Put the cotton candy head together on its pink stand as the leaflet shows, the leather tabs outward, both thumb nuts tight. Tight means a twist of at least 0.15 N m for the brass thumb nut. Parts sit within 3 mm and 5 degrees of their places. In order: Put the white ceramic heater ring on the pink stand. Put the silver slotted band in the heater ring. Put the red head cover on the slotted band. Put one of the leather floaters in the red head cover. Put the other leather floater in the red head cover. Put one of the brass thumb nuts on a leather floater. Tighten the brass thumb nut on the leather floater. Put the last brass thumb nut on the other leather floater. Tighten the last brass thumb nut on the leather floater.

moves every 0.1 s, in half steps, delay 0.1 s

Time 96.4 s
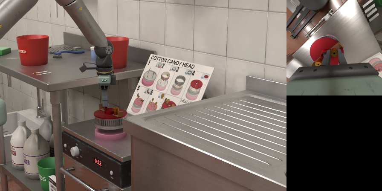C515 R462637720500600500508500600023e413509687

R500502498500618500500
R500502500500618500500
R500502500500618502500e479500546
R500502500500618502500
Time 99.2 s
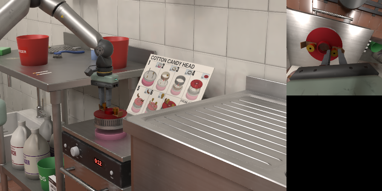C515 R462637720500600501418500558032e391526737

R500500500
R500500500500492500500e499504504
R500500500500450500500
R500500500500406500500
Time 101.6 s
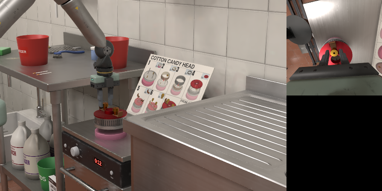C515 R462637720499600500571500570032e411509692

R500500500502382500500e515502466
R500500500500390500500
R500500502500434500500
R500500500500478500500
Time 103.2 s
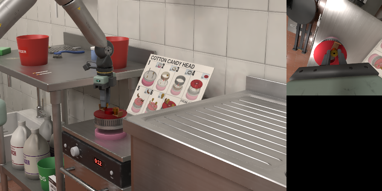C515 R462637720500600500559500581022e410509693

R500500500498618500500
R500500500498618500500
R500500500498618500500e480504548
R500500500500618500500
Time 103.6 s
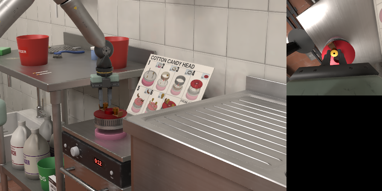C515 R462637720500600500600500503022e406509702

R502500500500616500500
R502500500500616500500
R502500500500616500500
R502500500500618502500e480516548
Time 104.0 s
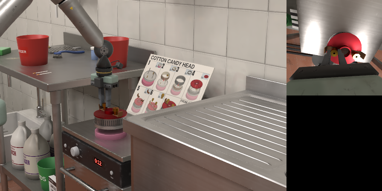C515 R462637720500600500565500424022e402511711

R502500500500618502500
R502500500498618500500
R502500500498616500500
R502500500498616500500
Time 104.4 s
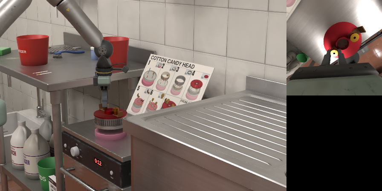C515 R462637720500600501480500402023e398515720

R503502497498618500500
R502502498498618500500
R502502498498618500500
R502502498498618500500e481530543
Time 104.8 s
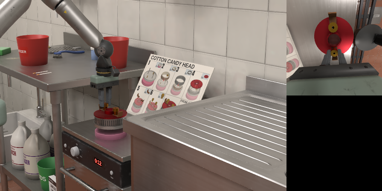C515 R462637720500600501411500454022e394519729

R502502498498616500500
R502502498498616500500
R502502498498610500500
R502500498498568500500e491522523
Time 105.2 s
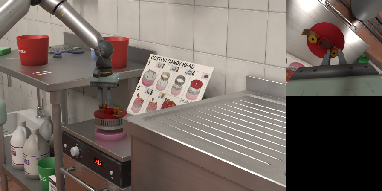C515 R462637720500600501408500540022e391526737

R502500498500522500500
hold
hold
R500500498500500500510
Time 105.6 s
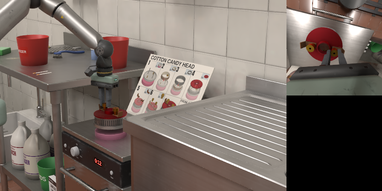C515 R462637720500600501418500558022e390527738

hold
R500502498
hold
R500500500500472500500
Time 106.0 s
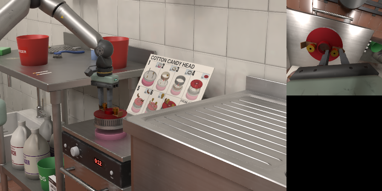C515 R462637720500600501419500558032e391527738

R500500500500424500500
R500500500500392500500
R500500500500384500500e513474468
R500500500500384500500
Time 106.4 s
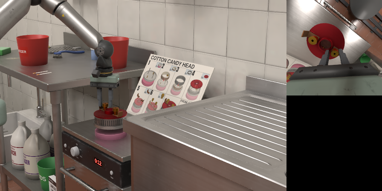C515 R463637720500600500400500502032e393522732

R500500500500382500500
R500500500500382500500
R498500500500382500500
R500500500500382500500e516480464
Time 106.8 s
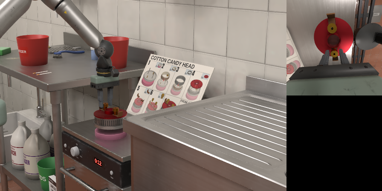C515 R462637720500600500437500423032e397516723

R500498500500384500500
R500500500500384500500
R500500498500384500500
R500500498500382500500
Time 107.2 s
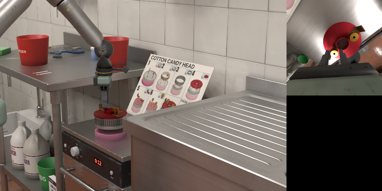C515 R462637720500600500521500402032e401512714

R500498500500382500500e516490462
R500500500500384500500
R500500502500384500500
R500500500500382500500
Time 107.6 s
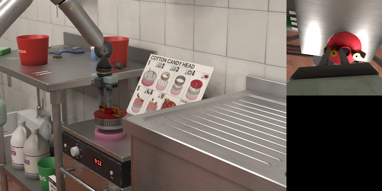C515 R462637720500600500590500456032e405510705

R500500500500382500500
R500500500500384500500e518496463
R500500500500384500500
R500500500500382500500
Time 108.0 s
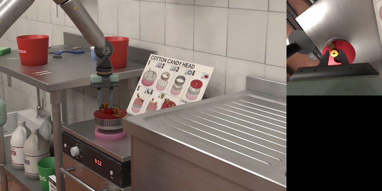C515 R462637720500600500590500543032e409509696

R500500500500382500500
R500500500500384502500e516504462
R500500500500384502500
R500500500502410500500
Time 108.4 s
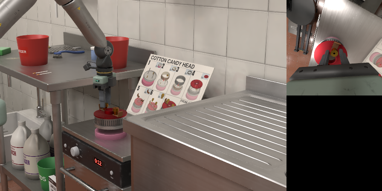C515 R462637720499600500522501597032e413510687

R500500498502458500500
hold
R500500502500500500500
hold
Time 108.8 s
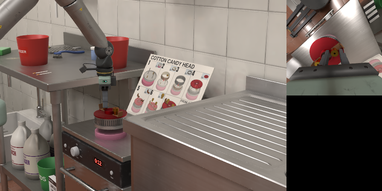C515 R462637720500600500492500600032e414510685

R500500500500500500479
hold
hold
hold
R500500498500528500500
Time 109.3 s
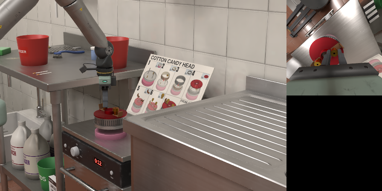C515 R462637720500600500492500600023e414510685

R500500498500576500500
R500500498500608500500
R500502498500616500500
R500502500500618500500e480498548
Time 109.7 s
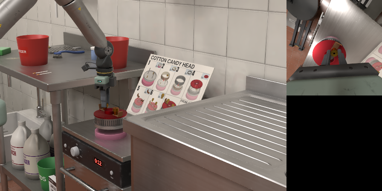C515 R462637720500600501550500587022e411509692

R500502500498618500500
R500502500498618500500
R500502500500618502500
R500502500500616502500
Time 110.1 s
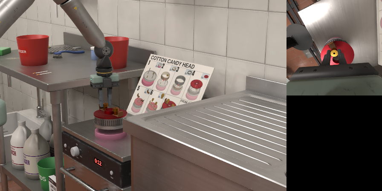C515 R462637719500600500599500514022e407509701

R500502500498616500500
R502502500498618500500
R502502500500618500500e482512547
R502502500500618500500
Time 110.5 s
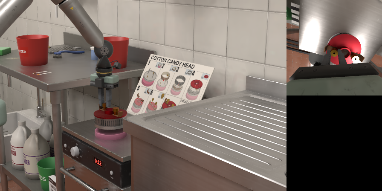C515 R462637720500600500573500431022e403511710

R502502500500616500500
R502502500500616500500
R502502500500618500500
R502502500500618502500
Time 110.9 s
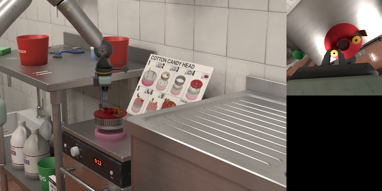C515 R462637720500600500492500400022e399514719

R502502498500618502500e481526545
R502502498498618500500
R502502498498618500500
R502502498498616500500
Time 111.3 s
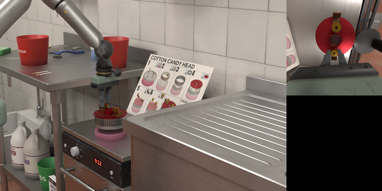C515 R462637720500600501417500445022e395519728

R502502498498616500500
R502502498498618500500
R502502498498618500500e484536540
R502502498498590500500
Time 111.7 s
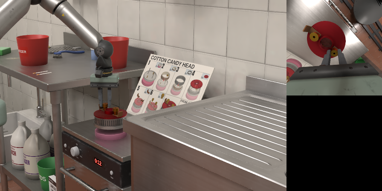C515 R462637720500600501405500531022e391525736

R502502498498542500500
hold
hold
R500502498500500500510
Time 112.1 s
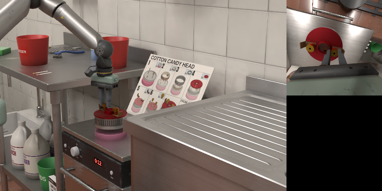C515 R462637720500600501418500558022e390527738

hold
R500500498498490500500
R500500500498448500500
R500500500500406500500
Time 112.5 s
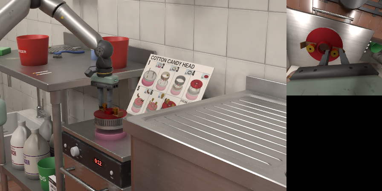C515 R462637720500600500414500551032e391526737

R500500500500386500500e515474468
R500500500500382500500
R500500500500382500500
R500500498500382500500
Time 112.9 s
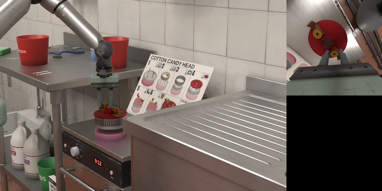C515 R462638720500600500405500468032e395520729

R500500500500382500500e517478465
R500500500500384500500
R500500500500384500500
R500498500500382500500
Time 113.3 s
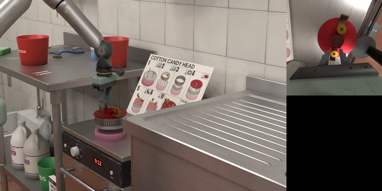C515 R462638719500600500466500406032e399515720

R500500500500382500500
R500500500500384500500
R500500500500384500500e516490464
R500498500500382500500
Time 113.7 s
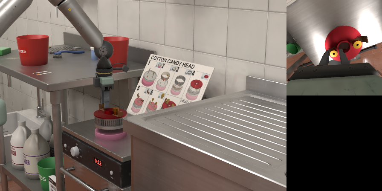C515 R462638719500600500552500415032e403511711

R500500500500382500500
R500500500500384500500
R500500500500384500500
R500500500500382500500
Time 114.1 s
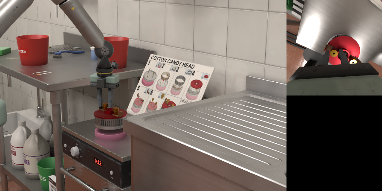C515 R462638720500600500599500488032e407510702

R500500500500384500500e517498465
R500500500500384500500
R498500500500382500500
R500500500500384500500
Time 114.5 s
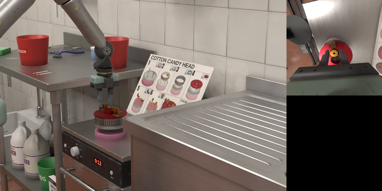C515 R462637720500600500571500570032e410509693

R500500500502384500500
R500500500502390500500
R500500500500432500500e508504482
hold
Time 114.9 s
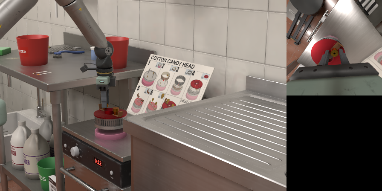C515 R462637719500600500496500600032e414510686

hold
hold
R500500498500500500479
hold
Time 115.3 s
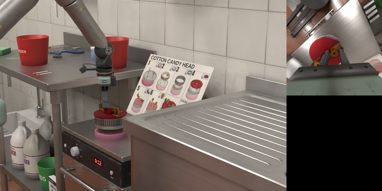C515 R462637720500600500493500600030e414510686

hold
hold
R500500498500510500500
R500500498500550500500
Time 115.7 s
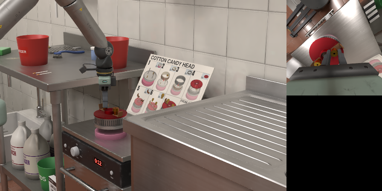C515 R462637720500600500493500600023e413510686

R500500498500594500500
R500500498500616500500
R500500500500620500500
R500500500500618500500
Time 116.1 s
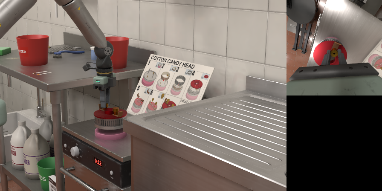C515 R462637720500600500559500580022e410509693

R500500500500616500500e479502546
R500500500500618500500
R502500500500618502500
R502500500500618502500
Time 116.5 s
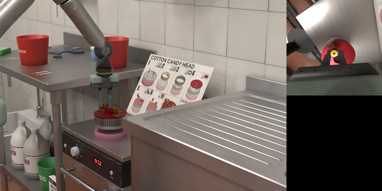C515 R462638720500600500600500503022e406510703

R502500500498616500500
R502500500498616500500
R502500500500618500500e480512548
R502500500500618500500
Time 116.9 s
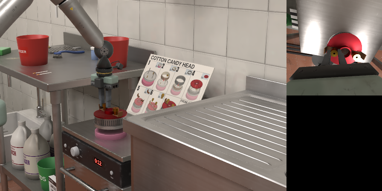C515 R462638720500600500565500424022e402512712

R502500500500616500500
R502500500500616500500
R502500500500618500500
R502500498500618500500
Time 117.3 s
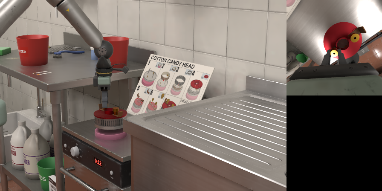C515 R462638720500600500481500402022e398515721

R502500498500618502500
R502500498498618502500e481528545
R502500498498618500500
R502500498498618500500
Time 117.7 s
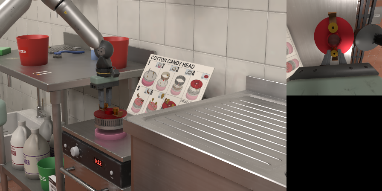C515 R462638720500600501411500454023e394520730

R502500498498618500500
R502500498498618500500e480532539
R502500498498610500500
R502500498498570500500
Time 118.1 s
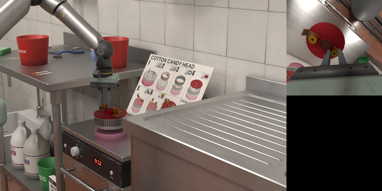C515 R462638720500600501408499539023e391527737

hold
hold
hold
R502500498500502500510
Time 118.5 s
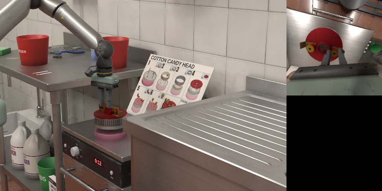C515 R462638720499600500418499557024e390527738

R502500498500502500508
hold
hold
hold
hold
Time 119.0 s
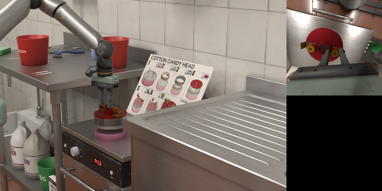C515 R463637719499600500419499558032e391527738

R498476500500498498500
R500454500500492498528
R503454493497468495500
R506468488493440489500e480468486
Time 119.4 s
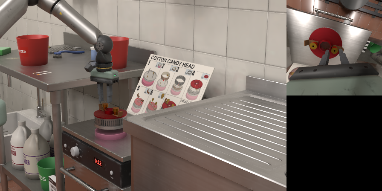C515 R463630719502600499413502549059e388522736

R507476486493424485500e482464482
R509478484491416486500
R509480484491414486500
R507480486490414484500
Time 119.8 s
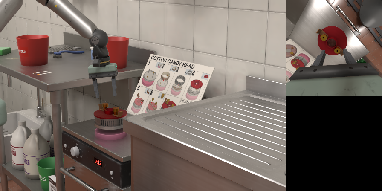C515 R464625716514599498402514488060e385513729

R507480486490414484500
R508482488491414486500
R506482488493418485500
R504482491493424485500
